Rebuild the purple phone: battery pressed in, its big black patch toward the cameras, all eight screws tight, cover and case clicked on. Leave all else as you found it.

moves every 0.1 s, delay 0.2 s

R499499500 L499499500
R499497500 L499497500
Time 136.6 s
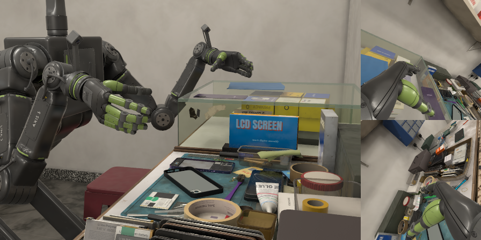C512 R481536456598518508504524403096t515488623i521606624m504606625r487607622l472604602e399589479 L542527583488532406402508516096t515512623i521394624m504394625r487393622l472396602e482579630

R499493500e500494500 L499493500e500494500
R500487501e499488501 L500487501e499488500
R499481501e498482501 L500481501e499482500
R499477500e501479500 L499477500e500479500
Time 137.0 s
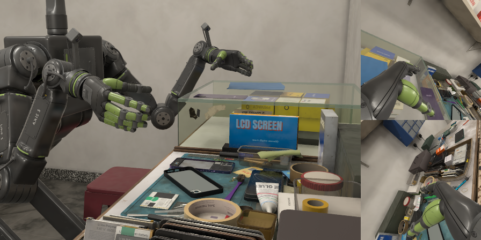C512 R481534456598518508504524403096t515488623i521606624m504606625r487607622l472604602e399588479 L542526583488532406402508516096t515512623i521394624m504394625r487393622l472396602e482578630

R499473500e504476497 L499473500e503476500
R500474500e504477497 L499473500e503476501
R499477500e501478499 L499477500e501478501
R499478500e500479500 L499479501e499480500
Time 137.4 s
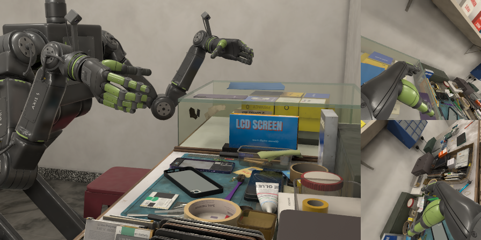C512 R481522456598518508504524403096t515488623i521606624m504606625r487607622l472604602e400576478 L542514583488532406402508516096t515512623i521394624m504394625r487393622l472396602e483566630

R499478501e500479500 L499479501e500480500
R499478501e500479500 L499477500e500479500
R499479500e498480501 L499479500e499480500
R499478500e500479500 L499478501e500479500
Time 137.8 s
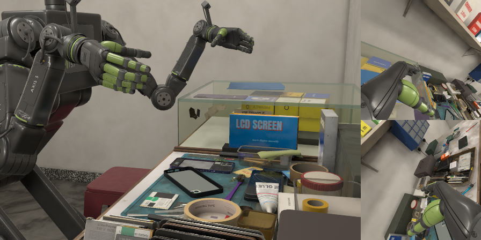C512 R482513456598518508504524403096t515488623i521606624m504606625r487607622l472604602e400567478 L542505583488532406402508516096t515512623i521394624m504394625r487393622l472396602e483557630

R499479501e500480501 L499479501e499480500
R499478501e500479500 L499477500e500479500
R499478500e499479501 L498478500e499479500
R499477500e499479500 L498478501e500479500
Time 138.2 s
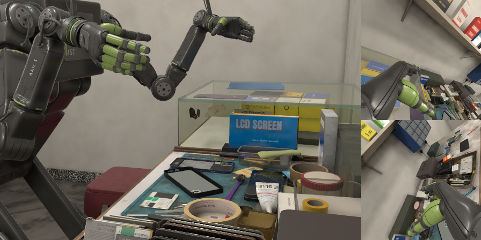C512 R482504456598518508504524403096t515488623i521606624m504606625r487607622l472604602e400558478 L542496583488532406402508516096t515512623i521394624m504394625r487393622l472396602e483548630

R498478500e499479500 L499478501e500479499
R498478501e500479500 L499478500e500479499
R499481501e498481502 L499481500e498481500
R499485501e494484505 L499486500e496484500
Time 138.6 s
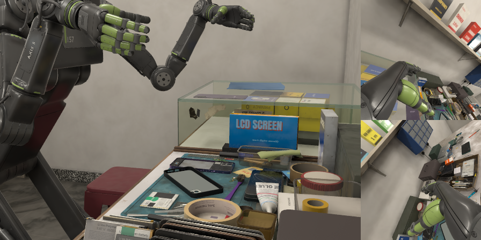C512 R481496456598518508504524403096t515488623i521606624m504606625r487607622l472604602e400551478 L542488583488532406402508516096t515512623i521394624m504394625r487393622l472396602e483541630

R499491500e495490504 L499491501e497490499
hold
hold
hold
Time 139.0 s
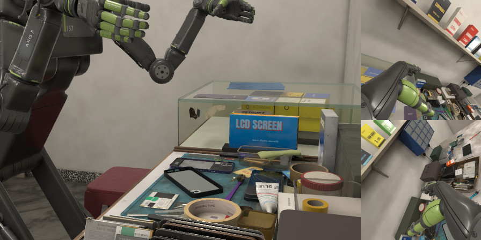C512 R482491456598518508504524403096t515488623i521606624m504606625r487607622l472604602e398544479 L542483583488532406402508516096t515512623i521394624m504394625r487393622l472396602e482534630

hold
hold
B501497501
B506489502
B513476505
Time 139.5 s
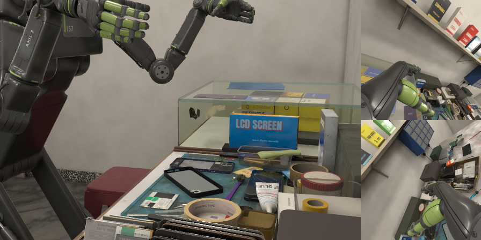C512 R482491456598518508504524403096t515488623i521606624m504606625r487607622l472604602e399544479 L542483583488532406402508516096t515512623i521394624m504394625r487393622l472396602e482534629

B521464507
B526454509
B529449510
B529448511
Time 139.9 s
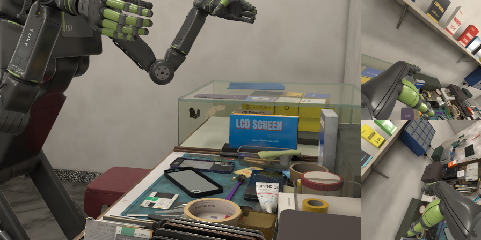C512 R484490449598518509505523403096t515488623i521606624m504606625r487607622l472604602e401544469 L543483576489532406401509514096t515512623i521394624m504394625r487393622l472396602e483534620

B527452510
B523459509
B518469507
B511480504
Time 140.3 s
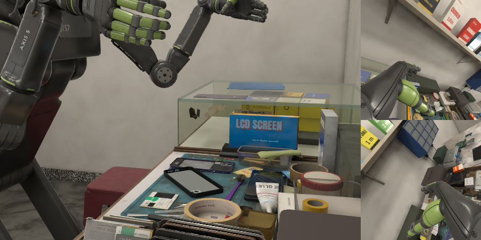C512 R493492421597518513508524403096t515488623i521606624m504606625r487607622l472604602e410544440 L548483551492532406401508511096t515512623i521394624m504394625r487393622l472396602e485534594

hold
hold
hold
hold
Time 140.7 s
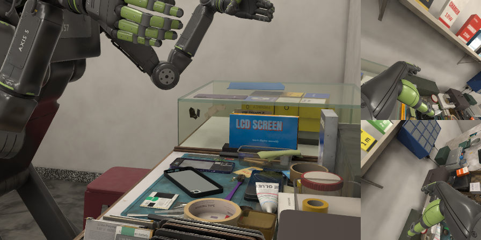C512 R496491414597518514510524403096t515488623i521606624m504606625r487607622l472604602e412544434 L549483544493532406401508510096t515512623i521394624m504394625r487393622l472396602e486534589

hold
hold
hold
hold
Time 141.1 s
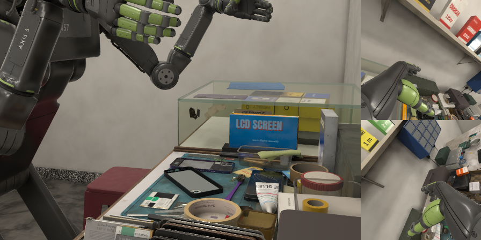C512 R496491416597518514509524403096t515488623i521606624m504606625r487607622l472604602e411544434 L549483546493532406401508510096t515512623i521394624m504394625r487393622l472396602e486534589

hold
hold
hold
R501498502499499500500
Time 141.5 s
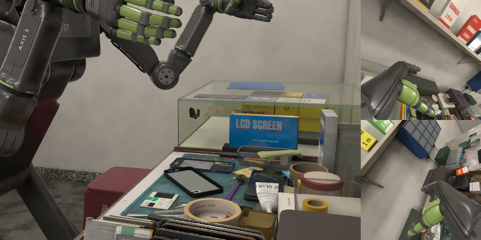C512 R496491416597518514509524403096t515488623i521606624m504606625r487607622l472604602e411544434 L549483546493532406401508510096t515512623i521394624m504394625r487393622l472396602e486534589

R505496507497496500500
R509494513494493500500e501495492
R514492519491490500500e500492487
R517491526489488500500e501490484
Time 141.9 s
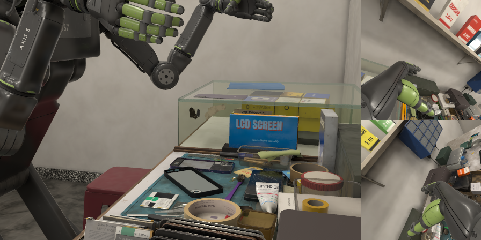C512 R497490418597519517513521403096t515488623i521606624m504606625r487607622l472604602e412543433 L549483546493532406401508510096t515512623i521394624m504394625r487393622l472396602e486534589

R519491532487485500500e502487482
R520494537485482501500e501485480
R519498542484480501500e501482477
R517504546483479502500e499480475
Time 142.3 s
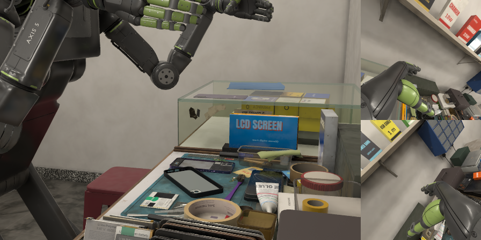C512 R505487430592524532532504405096t515488623i521606624m504606625r487607622l472604602e413538425 L549483546493532406401508510096t515512623i521394624m504394625r487393622l472396602e486534589

R514511547482478503500e498477474
R510518547482477504500e496473474
R506527543483477505500e494472474
R500534537484478506500e492469474
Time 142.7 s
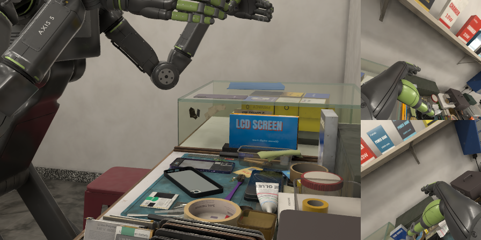C512 R512490448579536549557485419096t515488623i521606624m504606625r487607622l472604602e413531417 L549483546493532406401508510096t515512623i521394624m504394625r487393622l472396602e486534589

R495540529485479507500e490467475
R489544521487481508500e488466477
R484548512489483509500e485465479
R480549503491485510500e484465482
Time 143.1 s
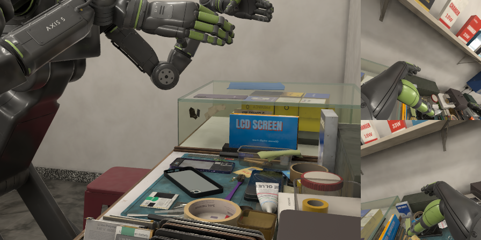C512 R512505464557555561581475447096t515488623i521606624m504606625r487607622l472604602e409518406 L549483546493532406401508510096t515512623i521394624m504394625r487393622l472396602e486534589

R478547494493488510500e482466484
R475544487495491509500e481468488
R473540481496494509500e480470490
R472535478498497508500e480472493
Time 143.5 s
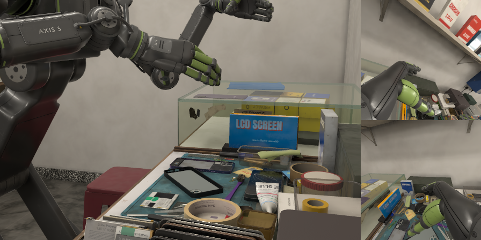C512 R502529466532571563594483471096t515488623i521606624m504606625r487607622l472604602e400501397 L549483546493532406401508510096t515512623i521394624m504394625r487393622l472396602e486534589

R473531476499499507500e480475495
R473526475499500506500e481477497
R475522476500501505500e482480498
R477518479500502504500e484485500
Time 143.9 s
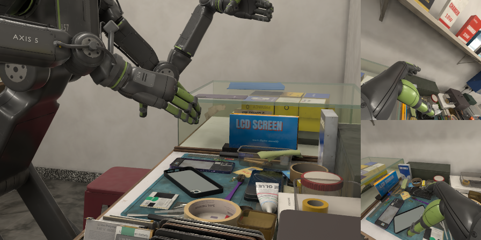C512 R490544456521576562597493475096t515488623i521606624m504606625r487607622l472604602e391489395 L549483546493532406401508510096t515512623i521394624m504394625r487393622l472396602e486534589

R480514481500503503500e487488501
R483510485500503503500
R487506489500502502500
R491504494500501501500
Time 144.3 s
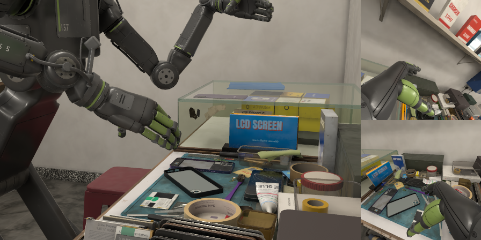C512 R482551447519577561596498472096t515488623i521606624m504606625r487607622l472604602e386484395 L549483546493532406401508510096t515512623i521394624m504394625r487393622l472396602e486534589

R495502497
hold
hold
hold
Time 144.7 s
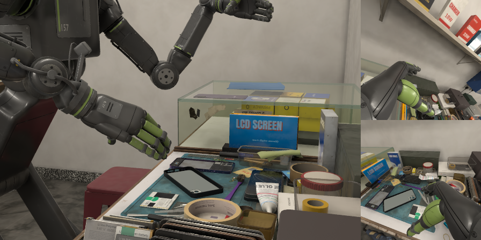C512 R478554444519577561595500470096t515488623i521606624m504606625r487607622l472604602e383482396 L549483546493532406401508510096t515512623i521394624m504394625r487393622l472396602e486534589

hold
hold
R499497502
hold
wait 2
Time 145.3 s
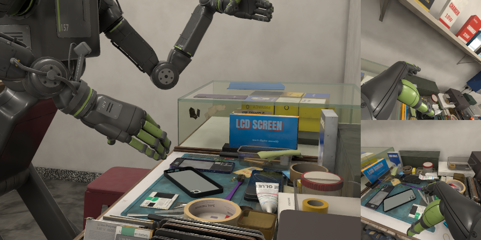C512 R478553444519577561595500470096t515488623i521606624m504606625r487607622l472604602e383482396 L549483546493532406401508510096t515512623i521394624m504394625r487393622l472396602e486534589

hold
Ri501500500r500494501l500499500
Ri502500500m501500500r500467498l502482507
Rm502500500r502439474l505451500
Ri502500500r502446453l507438474
Rr504471453l505458454
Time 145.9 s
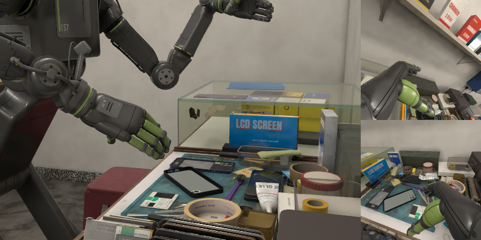C512 R478553444519577561595500470096t515488623i523605624m505606625r487583622l473592607e383482396 L549483546493532406401508510096t515512623i521394624m504394625r487393622l472396602e486534589

Rr502494474l503487462
Rr500499492l501500483
Rr500500495l501500494
R501501503498500501500t500510501i500486501m500489500r500500496l500500496
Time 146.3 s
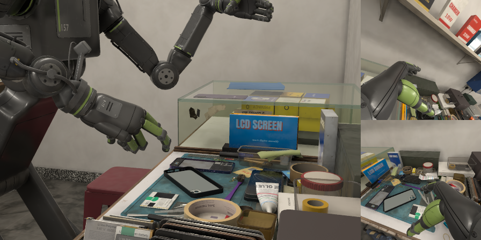C512 R478553444519577561595500470096t515488623i524605624m506606625r490540572l478538566e383482396 L549483546493532406401508510096t515512623i521394624m504394625r487393622l472396602e486534589

R504506504493500502500t500512501i500485501m500488500
R509514507486500505500t500514501i500488500m500488500l500500499
R515524509476500508500t500511500m500489500
R520530511469500509500t500505500i500496500m500495500e547537502
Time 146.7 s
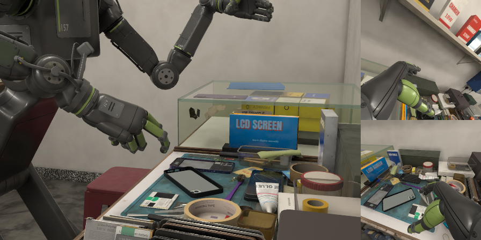C512 R479555444518580558596500470084t515496624i524593626m506597625r490540567l478539560e384483395 L549483546493532406401508510096t515512623i521394624m504394625r487393622l472396602e486534589

R522532511468500509500t500504500m500495500e557540508
R519528510471500508500t500508500i500495500m500497500r500501499l500500499
R512520508478500506500t500502500i500499500m500498500l501500500
R506511505487500504500
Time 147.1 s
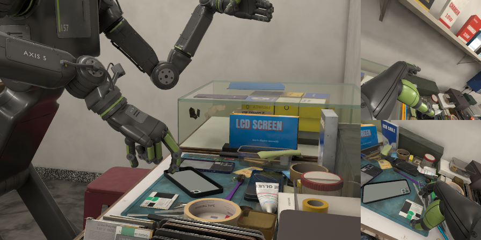C512 R486568447506597522596500471067t515506624i524587625m506588625r490540567l479539560e403498397 L549483546493532406401508510096t515512623i521394624m504394625r487393622l472396602e486534589

R501504502494500502500t500497500
R499500500
hold
hold
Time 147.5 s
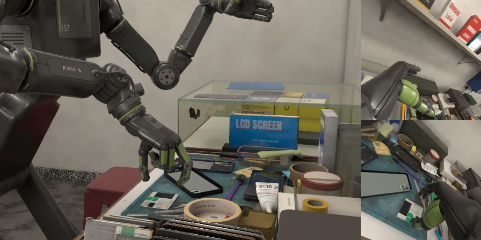C512 R490574448500600500596500471063t515508624i524586625m506586625r490540566l479539559e414506401 L549483546493532406401508510096t515512623i521394624m504394625r487393622l472396602e486534589

hold
hold
R499500499
hold
R499500500
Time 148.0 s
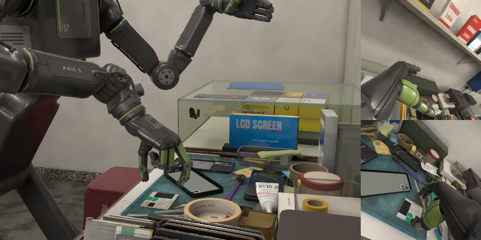C512 R490574448500600500596500471064t515507624i524586625m506586625r490541566l479539559e414506401 L549483546493532406401508510096t515512623i521394624m504394625r487393622l472396602e486534589

hold
hold
R498505500
R497512499
R495517499
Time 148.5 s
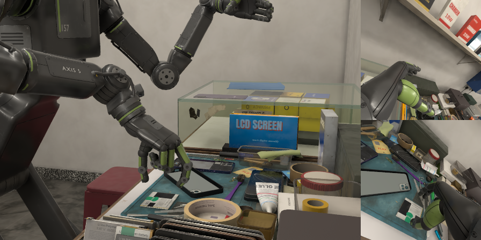C512 R490575448500600500596500471064t515507624i524586625m506586625r490541566l479539559e414506401 L549483546493532406401508510096t515512623i521394624m504394625r487393622l472396602e486534589

R496518499
R497516500
R498512500
R499508500
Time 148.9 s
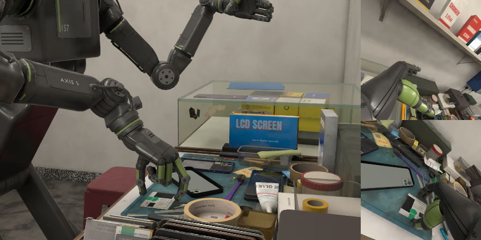C512 R488583447500600500596500471064t515507624i524586625m506586625r490541566l479539559e413510402 L549483546493532406401508510096t515512623i521394624m504394625r487393622l472396602e486534589

R499505500
R498505500m501501500
Rm501502501
hold
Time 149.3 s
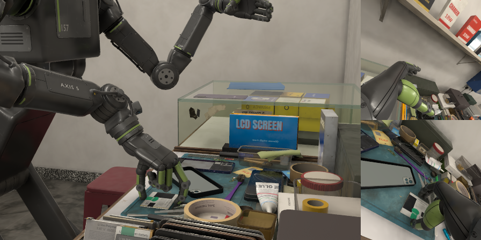C512 R489584447500600500596500471064t515507624i524586625m506585625r490541566l479539559e413510402 L548483546493532406401508510096t515512623i521394624m504394625r487393622l472396602e486534589

Rt500501500
Rt500506500i500495500m500496501
R497502501
R497499501i500495500m500495500
R498498500t500499500i500495500
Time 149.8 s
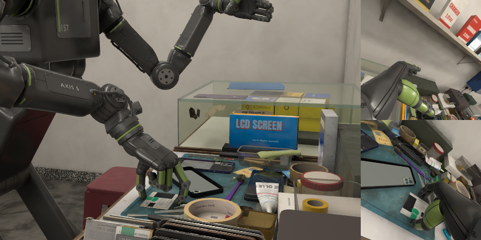C512 R489584447500600500596500471064t515506624i524585625m506585625r490541566l479539559e413510402 L549483546493532406401508510096t515512623i521394624m504394625r487393622l472396602e486534589

Rt500499500i500495500m500495500
Ri499500500m500495500
Ri500501500m500495500
R498499501t500502500i500499500m501500500
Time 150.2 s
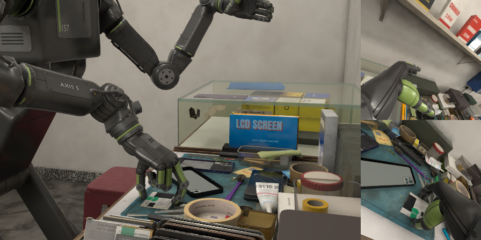C512 R488584447500600500596500471056t515508624i524579625m506580625r490541566l479539559e413510402 L549483546493532406401508510096t515512623i521394624m504394625r487393622l472396602e486534589

Rt501509500i500495500m500497500r500500499l500500499
Rt501510499i499494499m500496499r500500497l500500498
hold
Rt500507500i500495500m500495499r500500497l500500498
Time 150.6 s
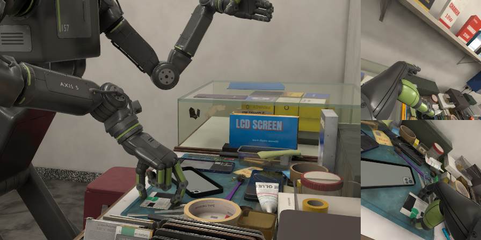C512 R488583447500600500596500471053t515511624i524578626m506578625r490541566l479539559e413510402 L549483546493532406401508510096t515512623i521394624m504394625r487393622l472396602e486534589

Rt500506500m500494499l500501498
Rt500507500i500495500r499501498
Rt500509499i500495499m500493499l500501498
Rt500510499i500494499m500493498r500501498
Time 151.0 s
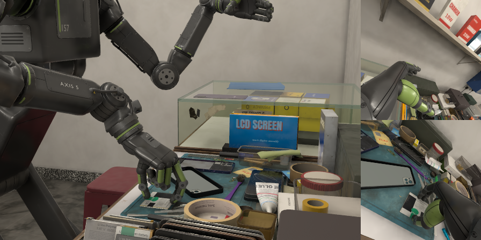C512 R488583447500600500596500471045t516516624i523574625m506577625r491540562l479540556e413510402 L549483546493532406401508510096t515512623i521394624m504394625r487393622l472396602e486534589

Rt500511498m500492498
Rt500512498i499493499l500500499
Rt500514498m499491498r500500499
hold
